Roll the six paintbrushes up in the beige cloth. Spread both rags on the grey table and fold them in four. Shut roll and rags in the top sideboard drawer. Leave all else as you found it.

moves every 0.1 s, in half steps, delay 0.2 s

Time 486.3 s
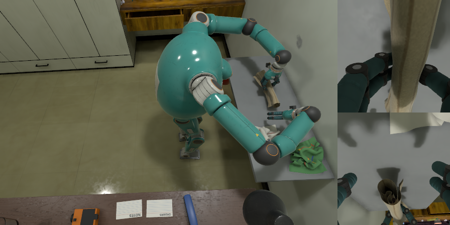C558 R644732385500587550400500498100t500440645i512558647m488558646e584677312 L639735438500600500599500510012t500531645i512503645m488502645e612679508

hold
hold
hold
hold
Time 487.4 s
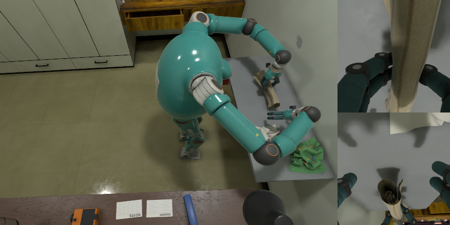C558 R644732385500587550400500498100t500440645i512558647m488558646e584677312 L639735438500600500599500510012t500531645i512503645m488502645e612679508

hold
hold
hold
hold
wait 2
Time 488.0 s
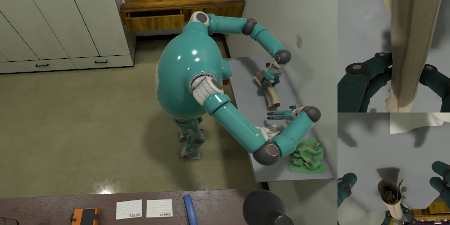C558 R644732385500587550400500498100t500440645i512558647m488558646e584677312 L639735438500600500599500510012t500531645i512503645m488502645e612679508

hold
hold
hold
hold
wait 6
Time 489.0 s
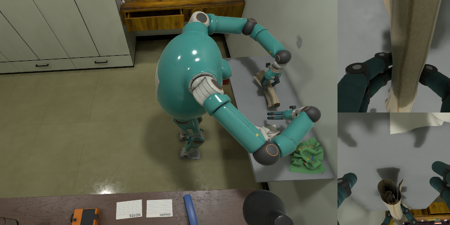C558 R644732385500587550400500498100t500440645i512558647m488558646e584677312 L639735438500600500599500510012t500531645i512503645m488502645e612679508

hold
L500498514500508500500
L500498526500516500500
L499498532498522500500
L499496532498522500500
L501496534500522500500
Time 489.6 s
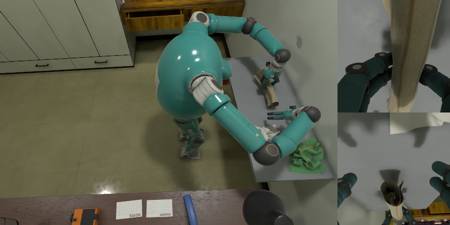C558 R644732385500587550400500498100t500440645i512558647m488558646e584677312 L639735441500600500600500504012t500531645i512503645m488502645e612678511

L501496534502524498500
L499498534500524498500
L499498536500524500500
L499496536500526500500
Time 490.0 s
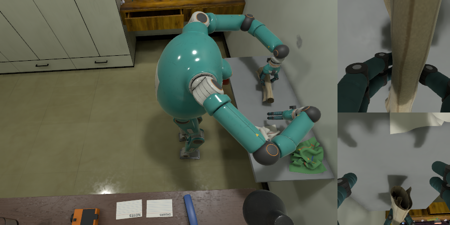C558 R644732385500587550400500498100t500440645i512558647m488558646e584677312 L639735448500600500599500487012t500531645i512503645m488502645e610677517

L501496536500526500500
L501498534500528500500
L499500534500528500500
L499500532500528498500
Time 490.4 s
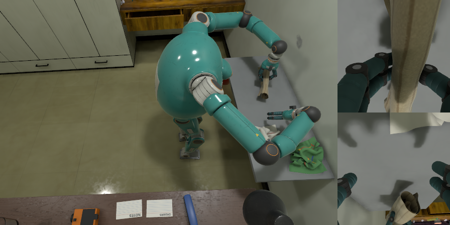C558 R644732385500587550400500498100t500440645i512558647m488558646e584677312 L639734456500600499595500468012t500531645i512503645m488502645e608676524

L499500532500528498500
L499500532500528500500
L499500532500528500500
L501498532500528498500
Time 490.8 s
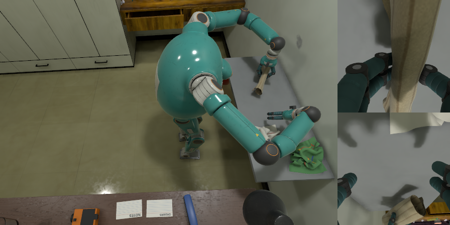C558 R644732385500587550400500498100t500440645i512558647m488558646e584677312 L639734463500600499586500448012t500531645i512503645m488502645e606675531

L501498532500528498500
L501500532500530500500
L500500530500530500500
L500500530500528500500
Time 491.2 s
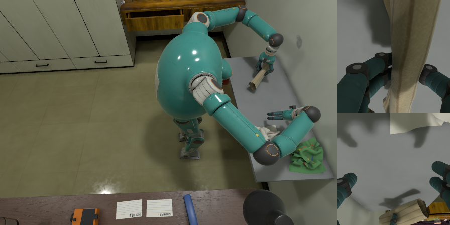C558 R644732385500587550400500498100t500440645i512558647m488558646e584677312 L639734470500600499573500431012t500531645i512503645m488502645e603674536

L501500532500528500500
L501500532500528500500
L499500532500526498500
L499502532500526498500
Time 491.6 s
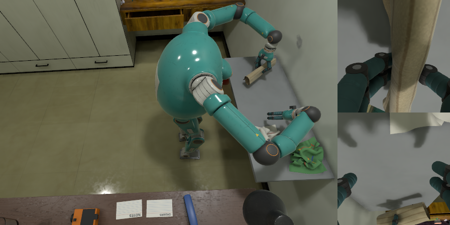C558 R644732385500587550400500498100t500440645i512558647m488558646e584677312 L639734477499600499555500417012t500531645i512503645m488502645e600673541

L501502534502526500500
L501504534502526500500
L499506534500526500500
L499506534500524500500
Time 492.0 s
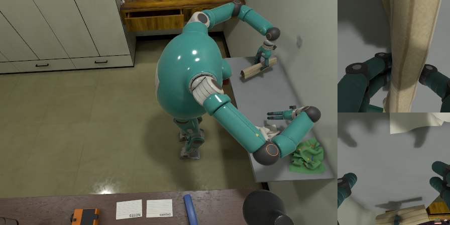C558 R644732385500587550400500498100t500440645i512558647m488558646e584677312 L639734484500600500537500407012t500531645i512503645m488502645e596672546

L501502534500524498500
L501502532500524498500
L500504530500522500500
L500504530500520500500
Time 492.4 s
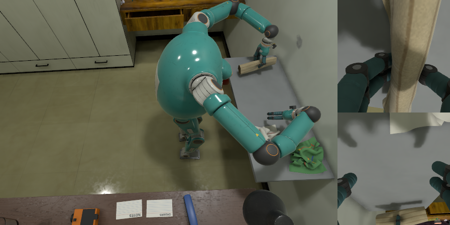C558 R644732385500587550400500498100t500440645i512558647m488558646e584677312 L639736492500600500519500402012t500531645i512503645m488502645e593671550

L502504526500518500500
L502502516500512500500
hold
hold
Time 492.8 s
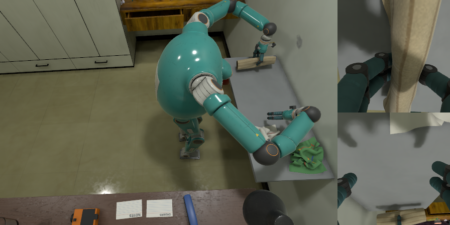C558 R644732385500587550400500498100t500440645i512558647m488558646e584677312 L639737498500600500504500400012t500531645i512503645m488502645e589670554

hold
hold
hold
hold
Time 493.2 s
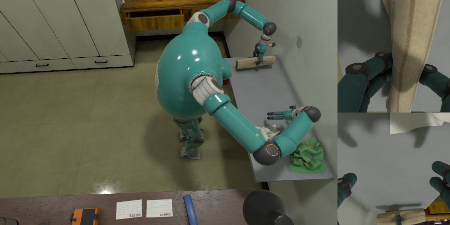C558 R644732385500587550400500498100t500440645i512558647m488558646e584677312 L639737499500600500501500400012t500531645i512503645m488502645e589670554

hold
hold
hold
hold
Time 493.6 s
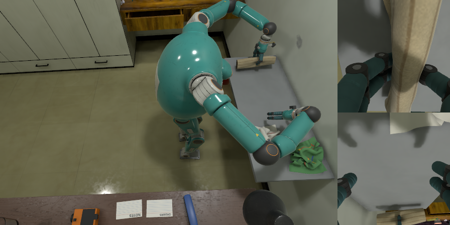C558 R644732385500587550400500498100t500440645i512558647m488558646e584677312 L639737499500600500502500400012t500531645i512503645m488502645e589670554

hold
L500504502
L500508504
L500510506
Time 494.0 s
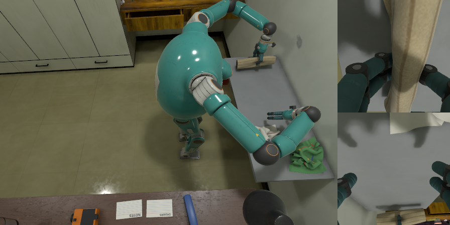C558 R644732385500587550400500498100t500440645i512558647m488558646e584677312 L639737499500600500502500400012t500531645i512503645m488502645e589670554

L500512506
L500512506500498498500
L500512506
L500510508
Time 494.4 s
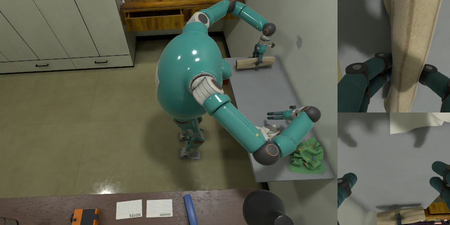C558 R644732385500587550400500498100t500440645i512558647m488558646e584677312 L639739500499600500502500400012t500531645i512503645m488502645e589671554

L500510510
L500510512
L500508514
L500508514
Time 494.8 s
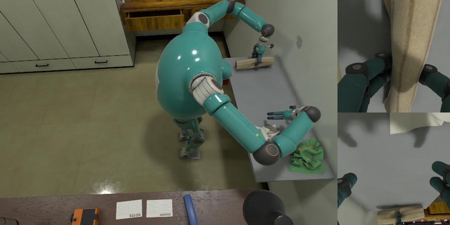C558 R644732385500587550400500498100t500440645i512558647m488558646e584677312 L639741501500600500502500400012t500531645i512503645m488502645e588672555

L500508512
L500508512
L500506514
L500506514
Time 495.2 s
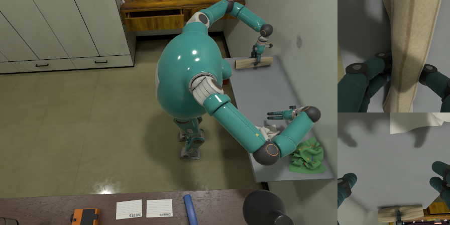C558 R644732385500587550400500498100t500440645i512558647m488558646e584677312 L639743504500600500502500400012t500531645i512503645m488502645e586672556

L500506512
L500506512
L500506512
L500504512
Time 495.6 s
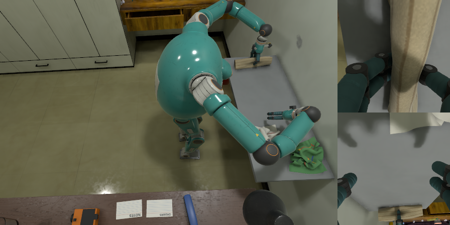C558 R644732385500587550400500498100t500440645i512558647m488558646e584677312 L639745507500600500502500400012t500531645i512503645m488502645e585672557

L500504510
L500504506
hold
hold
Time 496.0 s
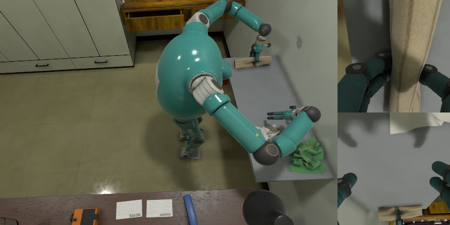C558 R644732385500587550400500498100t500440645i512558647m488558646e584677312 L639746510500600500502500400012t500531645i512503645m488502645e583672558

hold
hold
hold
Lt500498500i500493501m500494501
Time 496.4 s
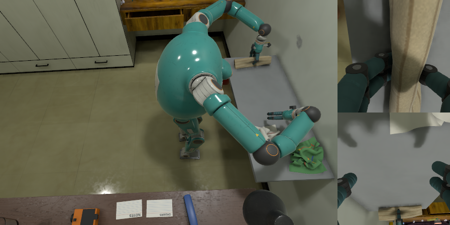C558 R644732385500587550400500498100t500440645i512558647m488558646e584677312 L639746510500600500502500400012t500531645i512503645m488502646e583672558

Lt500510501i500475504m500475504
Lt500519501i500453502m500454502
Lt500519500i500461501m500461500
Lt500512500i500472499m500473498
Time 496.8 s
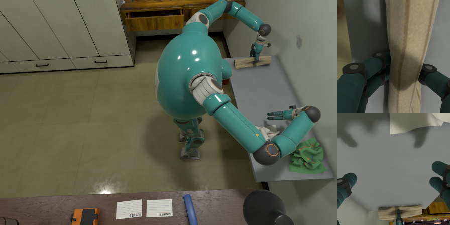C558 R644732385499587550400500498100t500440645i512558647m488558646e584677312 L639746510500600500502500400020t500532645i512495647m488494647e583672558

Li500484498m500484498
hold
Lm500495499
hold
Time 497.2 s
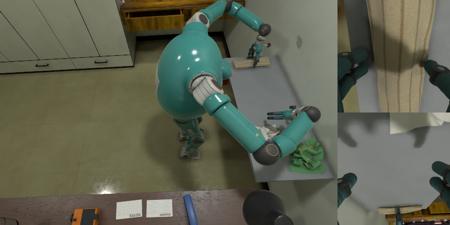C558 R644732385500587550400500498100t500440645i512558647m488558646e584677312 L639746510500600500502500400079t500551646i512455648m488455648e583672558

hold
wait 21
L500488500
L500474500
L500466500500502500500
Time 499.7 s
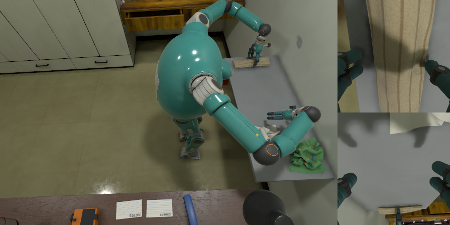C558 R644732385500587550400500498100t500440645i512558647m488558646e584677312 L639746510500600500502500400085t500551646i512450647m488450647e583672558

L500464498
L500464496
L498464496
L496464494
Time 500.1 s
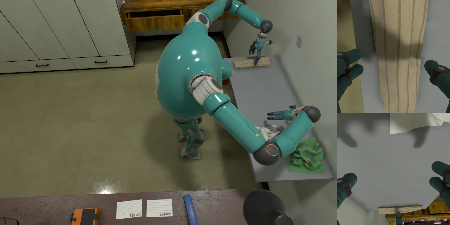C558 R644732385500587550400500498100t500440645i512558647m488558646e584677312 L639740510500600500501500400085t500551646i512450647m488450647e583669559

L496464492
L496468492
L496472494
L498484496
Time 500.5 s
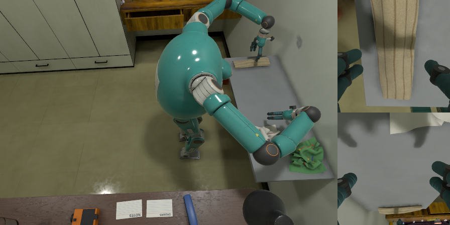C558 R644732385500587550400500498100t500440645i512558647m488558646e584677312 L639732508500600500502500400085t500551646i512450647m488450647e583666559

hold
hold
hold
E492498
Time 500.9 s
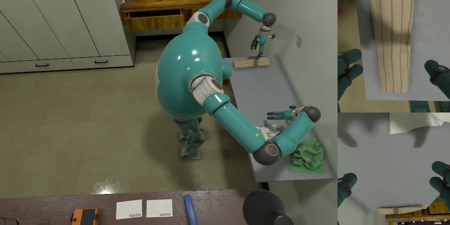C558 R644732385500587550400500498100t500440645i512558647m488558646e584677312 L638728507500600500502500400085t500551646i512450647m488450647e583664559

E469492
E436483
E404474
E383469
E380468
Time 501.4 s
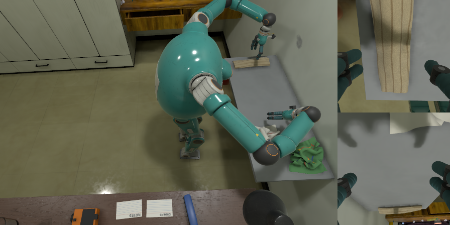C558 R644732385500587550400500498100t500440645i512558647m488558646e584677312 L638728507500600500502500400085t500551646i512450647m488450647e583664559

E395472
E425480
hold
hold
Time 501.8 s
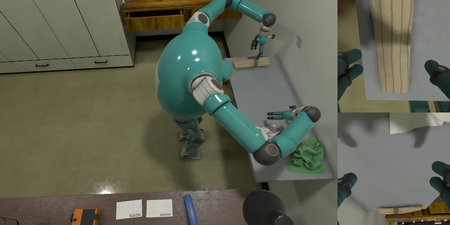C558 R644732385500587550400500498100t500440645i512558647m488558646e584677312 L638728507500600500502500400085t500551646i512450647m488450647e583664559

hold
hold
hold
hold
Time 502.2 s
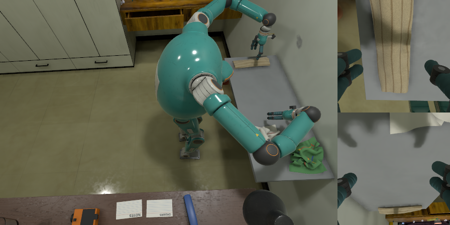C558 R644732385500587550400500498100t500440645i512558647m488558646e584677312 L638728507500600500502500400085t500551646i512450647m488450647e583664559

hold
R501494499497500500500t500503500i500499500m500498500 L498492483500492500500t500503500i500497500m500497500
R504486496496500501500t500509501i500494501m500494501 L495482464500482500500e518490487
R507482496494500500500t500505500i500496500m500496500 L495478456501478501500i500498500
R506484495494500500500t500505501i500496501m500495501 L495480456501476501500m500499500
R506482495493500501500t500512500i500490500m500490500 L495478453500474500500
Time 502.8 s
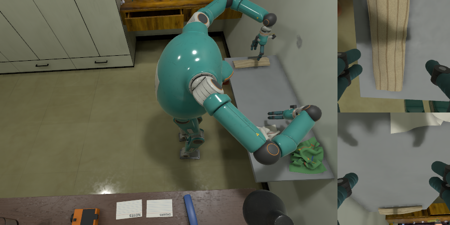C558 R645730385499588548400500499095t500444645i512557647m488556646e585676312 L638726504500600500508500400088t500553646i512448647m488448647e585664558

R506482495492500500500t500498500i500499500m500498500 L494476452500474500500
R507482496492500500500t500506500i500492500m500493500 L494476449500474500500
R509480495492500500500t500493499i500504499m500505499 L494476446499474501500
R509480495493500501500 L494474446499472501500
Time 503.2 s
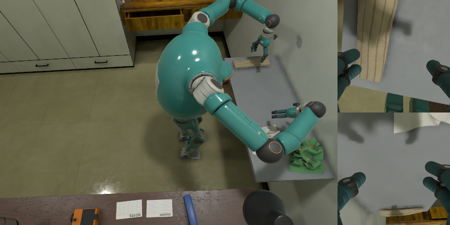C558 R646727383500590544400500499079t500452646i512549647m488548647e586673313 L637721493500600501527500404090t500554646i512447647m488447647e591663553

R506480495493500501500m500506500 L494474446500470500500
R507480493492500500500t500498500 L494476443500470500500
R508478490492500500500i500501500m500501500 L493478439499470501500
R508478488490500501500 L493480436499470501500
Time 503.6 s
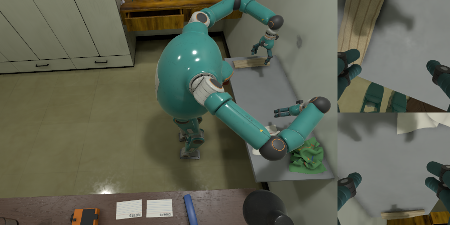C558 R648722382499592538400500499088t500446645i512552646m488552646e588670315 L636716482500600500547500412090t500554646i512447647m488447647e597661546

R509478483489500499500 L493482433500470500500
R509480481489500499500 L493486433501470501500
R508482479489500499500 L494488430499468501500
R507482478489500499500 L494488430499468501500
